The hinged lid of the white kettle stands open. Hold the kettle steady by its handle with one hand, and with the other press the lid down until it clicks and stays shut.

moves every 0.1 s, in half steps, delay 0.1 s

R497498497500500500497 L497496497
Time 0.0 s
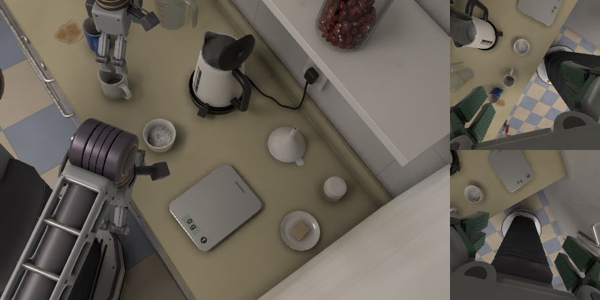C568 R472712307499600500483500401112e431671217 L467703384500600499483499401112e387671439

R499500502500500497500 L500506503498500496500
R503502505499500494492 L507520511496498492495
R507506513500500490500 L512538520493498487500
R510508516502500488500 L520552526491496482500
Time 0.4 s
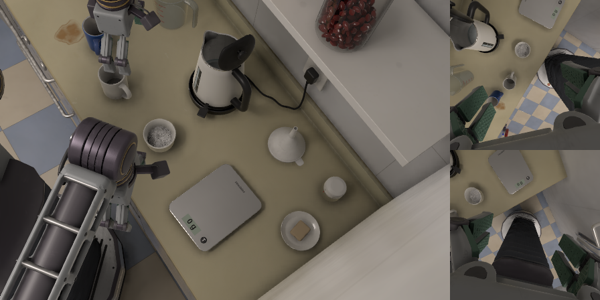C568 R474713309503600500483500401104e431671218 L469708386505600496484497401107e386677444

R512510520501500486492 L527560527491494480496e491568537
R516512521501500483500 L532564521492494478500e486558527
R518514522501498480490 L534566515494494479495e474530513
R520516524500498477500 L540572514492490481500e471514505
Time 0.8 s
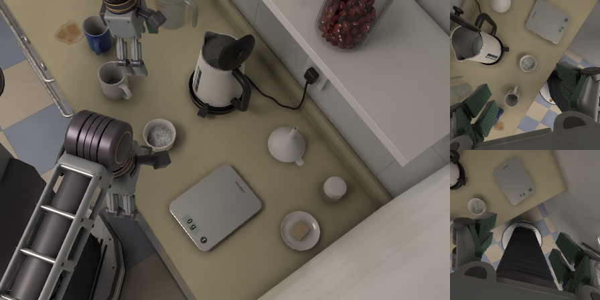C568 R478717314515599500484503401088e431670220 L476723391520597490488492401097e382689450

R521516528503496474489 L547580515492488478496e475510503
R525518530503494474500 L554584510492486478500e489508504
R525520530502494476488 L556584504494484479495
R526518529502492476500 L558582501495482481500
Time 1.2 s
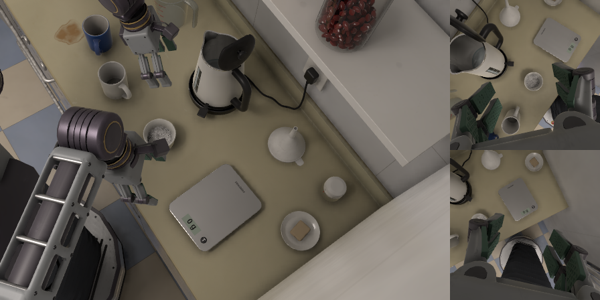C568 R483721320531595502487506401075e431669223 L486739393534593487495488401091e379691450

R527518527503490474489 L562582496498482480495
R524516524502490476500 L560578492499480479500
R522514523503488477489 L558572488501478480496
R522514520503488477500 L551562487502478481500
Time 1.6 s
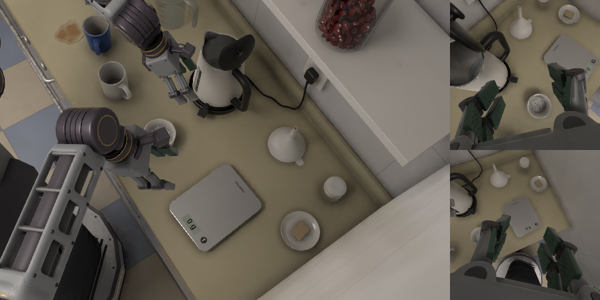C568 R489725326547588506496508400056e432669226 L500758393548587491508486401080e387693451

R523514519502486478489 L546554488505478481497
R521512519501484480500 L542546490506480479500
R520512516501484480490 L539542490508480481497
R519510515501484480500e503502503 L538540492511478480500
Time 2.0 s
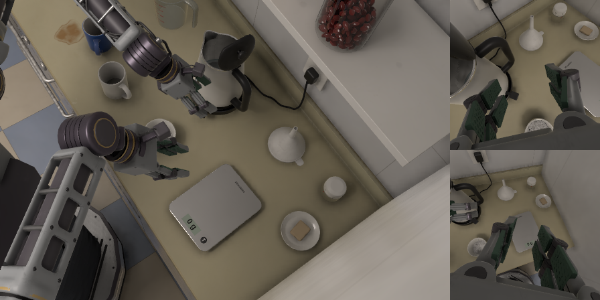C568 R494729331559579512508509401037e432670227 L511770390559580503521488403073e399705454

R520510514501482480491e503504500 L535536495510476478496
R520508511501480483500e505508497 L531532497512474476500
R518508509500480484491 L527526496513474477500e543618478
R518506507500480484500 L522522498516474477497e541604471
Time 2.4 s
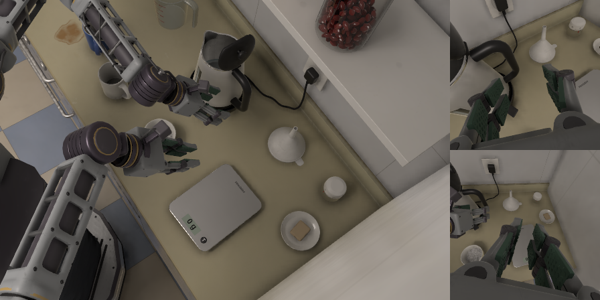C568 R499731334567571521523507403020e433671226 L518779389569570520536491407067e410729453

R518506507500480484495 L518518499517474475494e535600466
R516506505500482484500 L514516501517476475500e529588464
R512504504500482487493 L512512504517476475500
R509502502499484489500 L508508506516478477500
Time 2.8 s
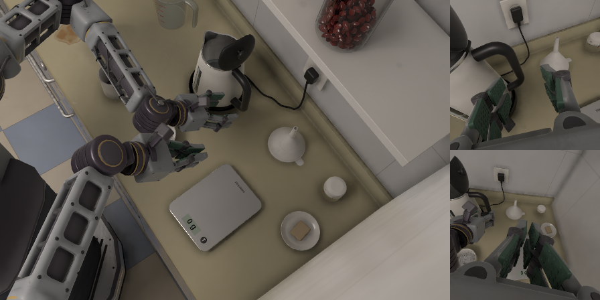C568 R504734336571563531538503407005e434673224 L523783388575553540550494414061e418749446

R507502501499486492500 L502504504515482479497
R504498501499490494500 L499502504511486483500
R503498500501494496500 L497500503507490488500
R501496498500496497500
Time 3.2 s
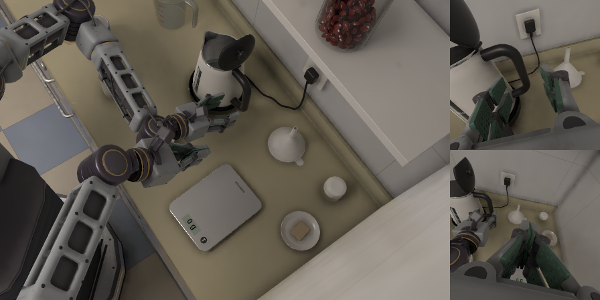C568 R506734337571559537546501411000e435674222 L524785389575538553560494420058e421759441

R497498497
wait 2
L498496499
hold
R497496497
R495494496 L497494497
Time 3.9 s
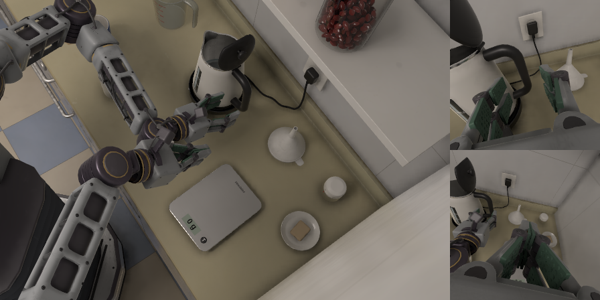C568 R506734337571559538547500412000e435675221 L524785390575537555561494421058e421761440

hold
L497494497
hold
hold
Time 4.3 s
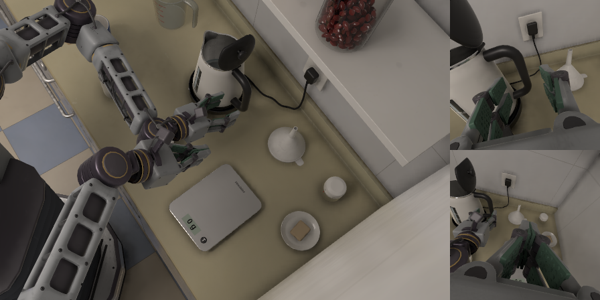C568 R506734336571559538547500412000e434675221 L524784389575537555561494421058e421761440

L508502509
L522510520
L537518530500498500500
L548522539
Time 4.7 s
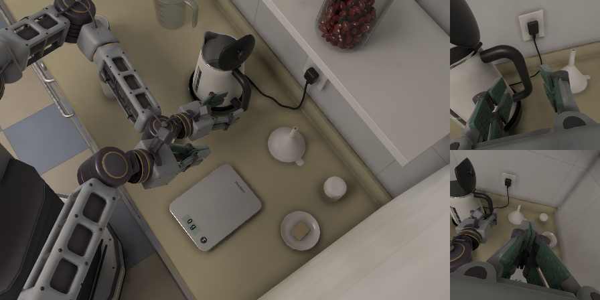C568 R506734336571559538547500412000e434675221 L528786393575537555561494421058e421760440

L551522541
L550522540500500500460
L539516529500500500460
L525508517501500498460
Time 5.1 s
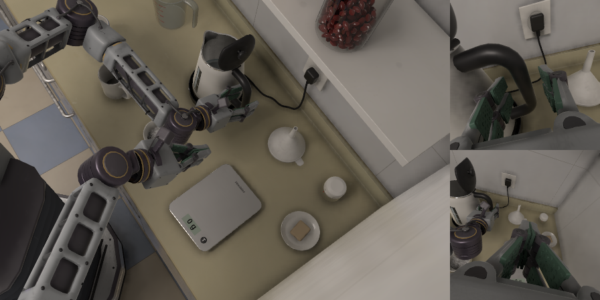C568 R506734337571559538547500412000e434675221 L540793402574537556562494422040e423762438

L511502509501500498460
L502496501500502500500
L500486500503502503500e507492501
L500472500505502504500
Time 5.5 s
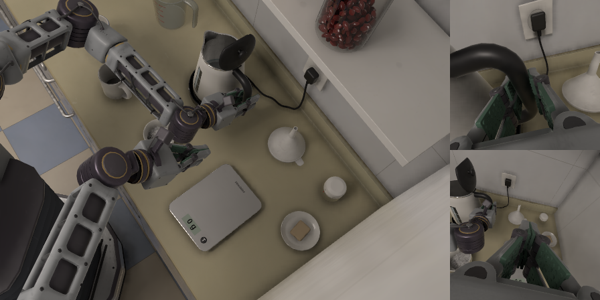C568 R506734336571559538547500412000e434675221 L541793403574537556562495421022e423762438

L497460500508500506500
L494456498514500508500
L493466497
hold
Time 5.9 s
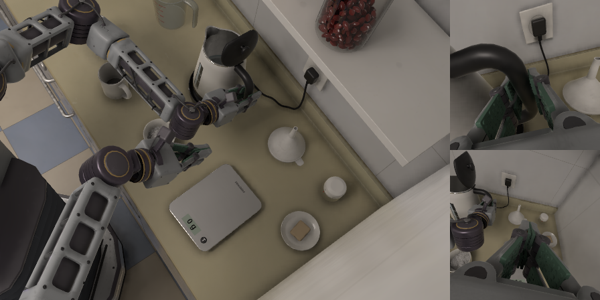C568 R506734337571559538547500412000e434674221 L542788403574538556562496421022e424760439

L494484498512500504500
L496486499513500506500
L497488497512500507500
L497492497509500508500
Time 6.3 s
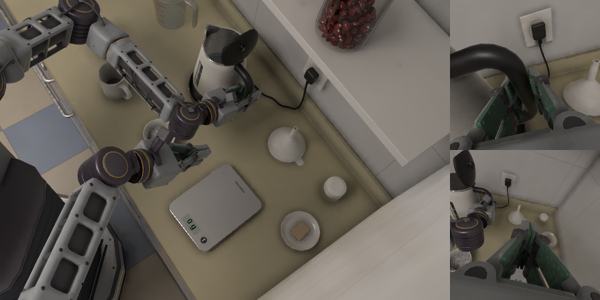C568 R506734337571559538547500412000e434674221 L542787403574537557561499421022e424760439

L494490498509500508500
L494488498511500506500
hold
hold
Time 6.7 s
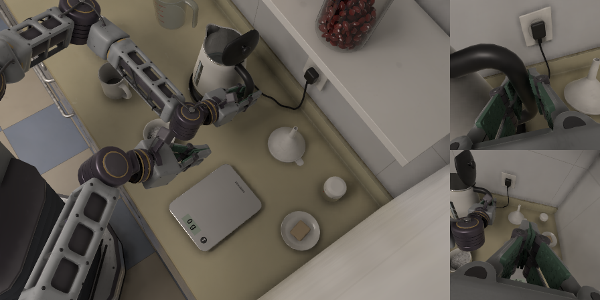C568 R506734337571559538547500412000e434674221 L542787403573537557562500421022e424760438

hold
hold
L494490498511500506500
hold
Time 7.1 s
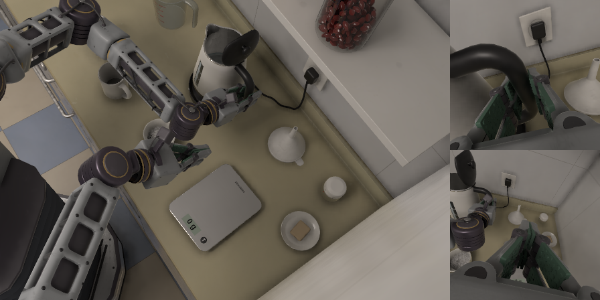C568 R506734337571559538547500412000e434674221 L542787403573537557562500421022e424760438

hold
hold
L494488498503500503500
L492484494498500499500
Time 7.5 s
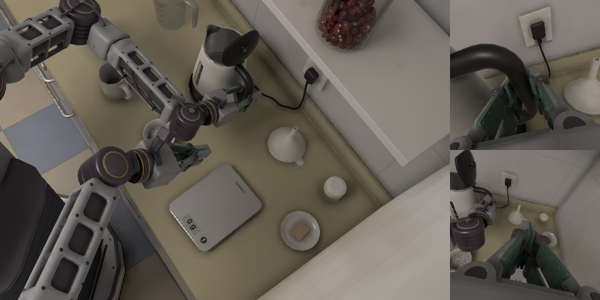C568 R506734337571559538547500412000e434674221 L542787403574537557562499421022e424760439

L487480469503504500500
L481478441507506503500
R496500499500498500500 L476480422509506505500e520524478
R499504502499494502500 L477484414507508503500e523524475
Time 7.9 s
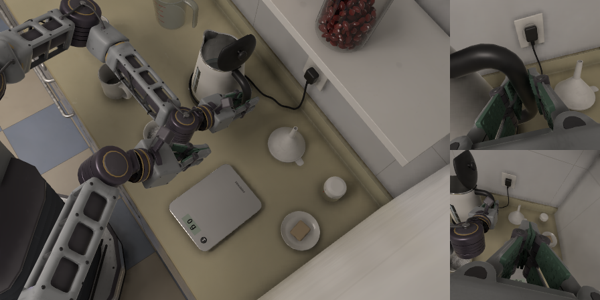C568 R506734337571559538547500412000e434674221 L539785395576537554559495420022e425761437

R499510507497490503500 L477492414507510503500e521526474
R500512510496486505500 L475496416506510505500e519530469
R500516513495482506500 L474498415508510506500e520532465
R502518514494480508500 L475498416509508505500e522532464
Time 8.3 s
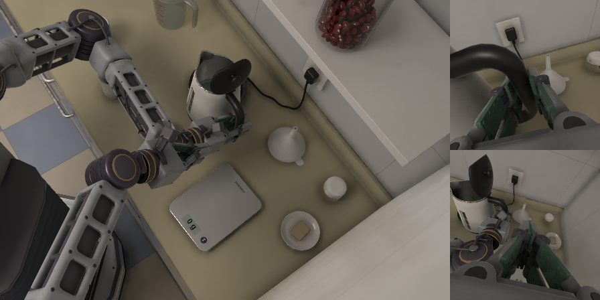C568 R507737339566562543555500416000e435676221 L535785377579538549554495416022e429767431

R500524516494478508500 L475504416507508503500e521532461
R503524515494476508500 L477512420507508503500e519528464
R503522515494478508500 L481518438507508503500e511522473
R500520516494480508500 L486520460509506505500e505516484
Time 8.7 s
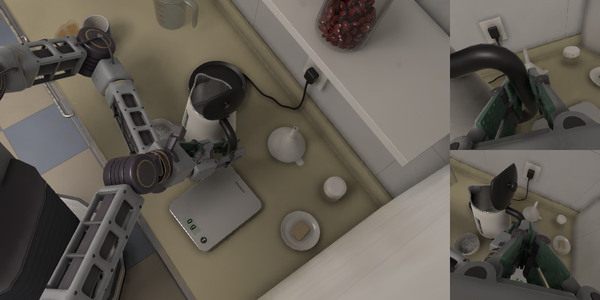C568 R508743343554568549568499427000e438681222 L530788360582537544549495413022e433774423

R499516514495482506500 L491520482e501512493
R498512512496486505500 L494518495e501506496
R498508506497490503500 L496516499e500506497
R499504502499494502500 L497512497e501504498
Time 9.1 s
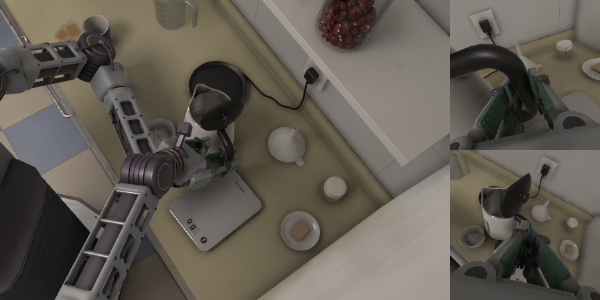C568 R509747346544573553577500436000e442687224 L529795357583537542547495412022e432777420

L495504496e504502498
R497496497500498500500 Le503500497
L496492499507500503500
L496492499
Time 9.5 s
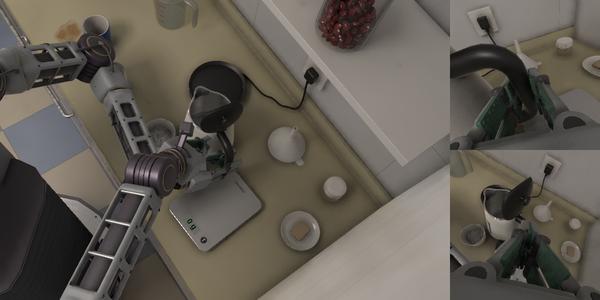C568 R509748346542573553578500438000e443688224 L529797356583538542547495412022e432778420

hold
hold
hold
R503508505
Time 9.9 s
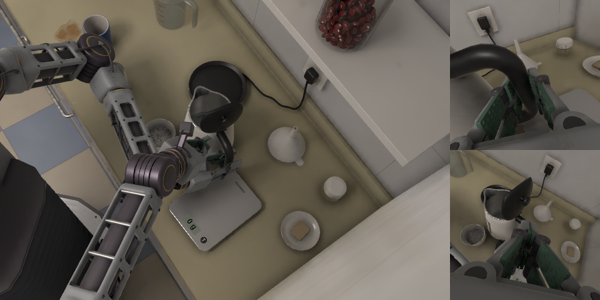C568 R509748346542573553578500438000e443688224 L529797356583537542547495412022e432778420

R513520516
R516532534
R514536547
R497528554
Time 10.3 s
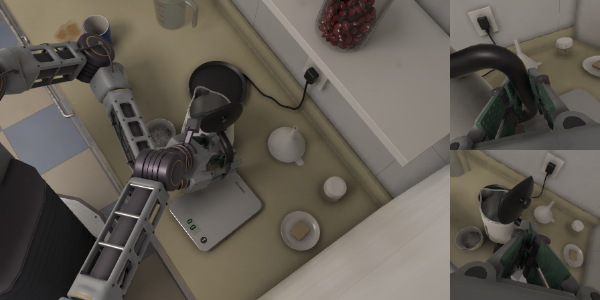C568 R513754352542573553578500438000e445692229 L529797356583537542547495412022e432778420

R484514554
R482496557
R485486560
R487490561
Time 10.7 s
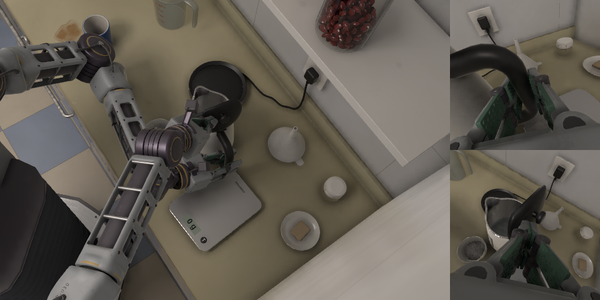C568 R511756367542573553578500438000e447694244 L529797356583537542547495412022e432778420

R487502561e499510566
R486520553
R480532543
R481536531
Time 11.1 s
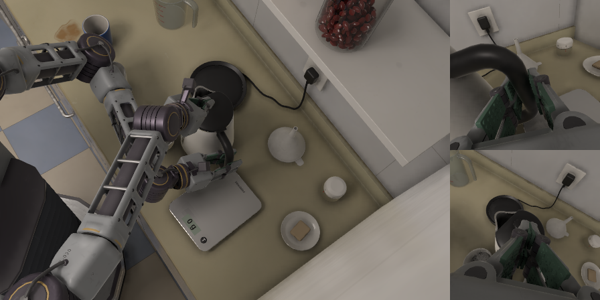C568 R509759378542573553578500437000e447695254 L529797356583537542547495412022e432778420

R482530522
R486526514
R487522510
R491518505
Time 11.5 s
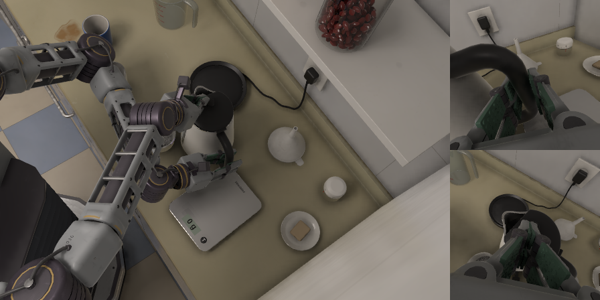C568 R506767383542573553578500437000e447699260 L529797356583537542547495412022e432778420

R492518501
R494520501
hold
hold
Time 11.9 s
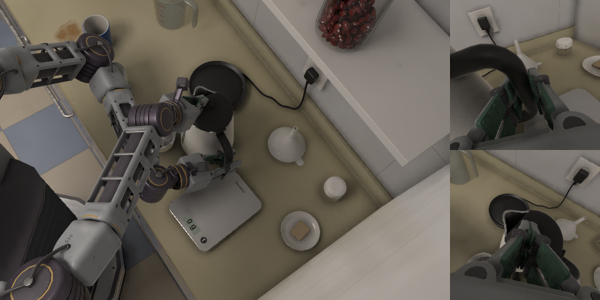C568 R506768383543573553578500437000e447699261 L529797356583537542547495412022e432778420

R493500502
R492482501
R488456493
R484430482 L494488498
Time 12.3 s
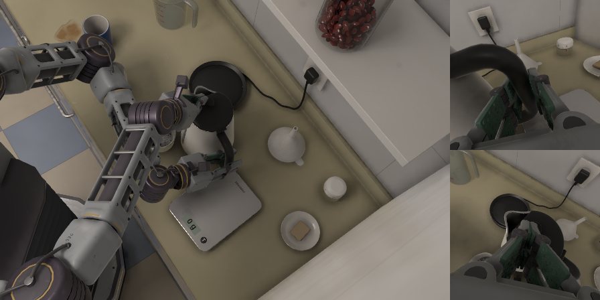C568 R505764383542573553578500437000e446697260 L530797357583537542547495412022e432778420

R474418471 L494474495
R468416464 L496460499
R464416456 L500450513510498503500
R461420453 L503450531512496502500
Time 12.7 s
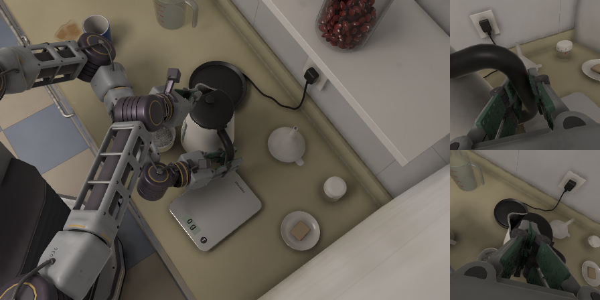C568 R499747376543573553578500437000e444687250 L530791357582538542547494412022e432776421

R458424450 L509458553512494502500e499472530
R458430450 L512470568510492503500e493468538
R460440455 L515478577510492503500e488468537
R463450460 L514482575511492506500e488470534
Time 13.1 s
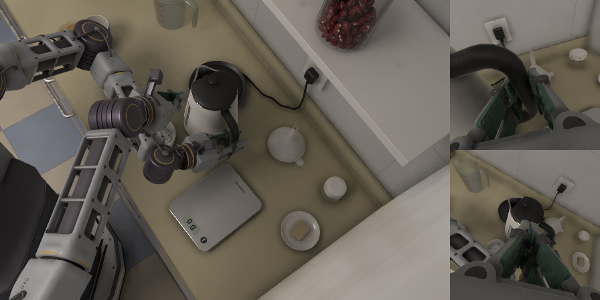C568 R491733366543573554578500437000e440679238 L533786372581537546551494414022e430770429

R472464467 L514486575511490506500e489474530
R479474475 L514490575512490504500e489476527
R488486486 L515494574510490503500e487476526
L514494575509490505500e490476522
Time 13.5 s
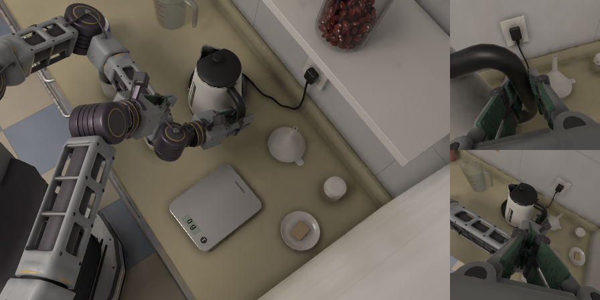C568 R487727361543573553578500437000e438676233 L537786386578537550556494417022e427765434

L512500571511490506500e491480518
L511506563511492506500
L505510542511494506500
L498512522511496506500
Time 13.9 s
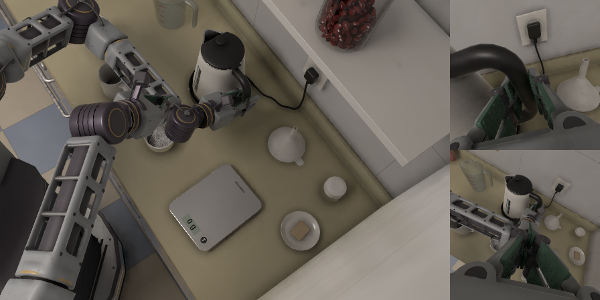C568 R488727361542573553578500437000e438676232 L541788401576537554560494420022e424760439

L496512505
L497510497
L495504496
hold
